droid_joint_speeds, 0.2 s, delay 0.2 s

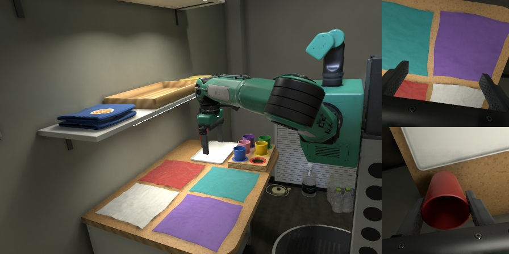R joints 89 25 -88 70 -99 83 -135, 758 -158 92, 18 0 -98, 0 100 0, 62. L joints 0 114 16 124 119 -88 37, 398 404 259, 0 0 -100, 0 100 0, 110. Torso joints 490. Base. Camera -3 1168 601, 52 -80 -30, -85 -51 -10

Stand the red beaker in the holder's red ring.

[0.01, 0.11, -0.01, 0.56, -0.03, 0.07, 0.45, 0.46, 0.00, 0.00, 0.00, 0.00, 0.00, 0.00, 0.00, 0.00, -0.001, 0.000, 0.000, 0.00]
